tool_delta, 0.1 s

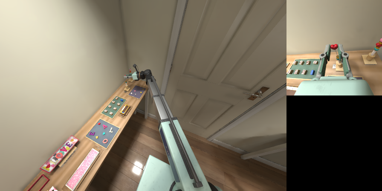R -166 565 766, -92 29 28, 34 18 92, 22. Camera 1569, 0 74 67, 100 0 0

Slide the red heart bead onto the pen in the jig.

R496500501500500500494
